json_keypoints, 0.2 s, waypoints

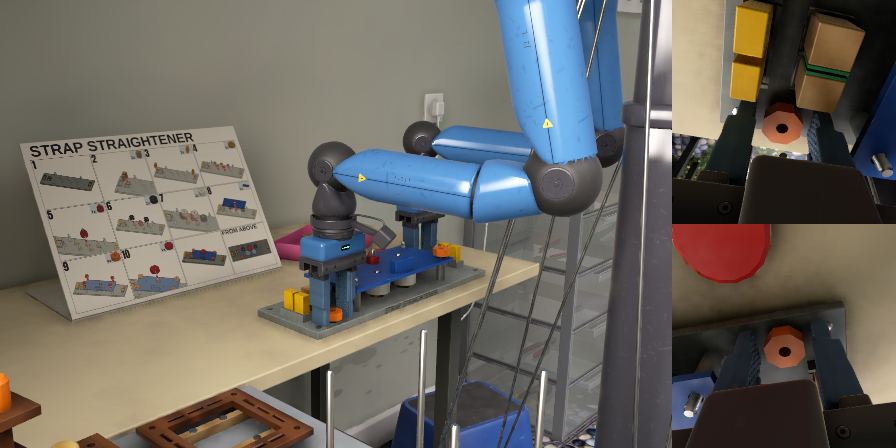R 305 -129 14, 0 -1 -100, -28 -96 1, 42. L 305 229 14, 0 0 -100, -27 -96 0, 42. Base. Camera -185 1143 404, 46 -86 -24, -88 -47 0
{"right": {"points": [305.4, -128.1, 133.8, 314.1, -99.4, 13.5, 296.5, -158.5, 14.0]}, "left": {"points": [304.5, 228.8, 133.9, 296.4, 199.3, 13.8, 313.1, 258.7, 14.0]}, "base": [0.0, 0.0, 0.000]}

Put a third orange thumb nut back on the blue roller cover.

{"right": {"points": [306.1, -129.3, 132.6, 308.6, -118.7, 12.6, 302.4, -139.5, 12.7]}, "left": {"points": [304.7, 228.9, 132.7, 301.9, 218.6, 12.7, 307.8, 239.5, 12.7]}, "base": [0.1, 0.0, 0.000]}
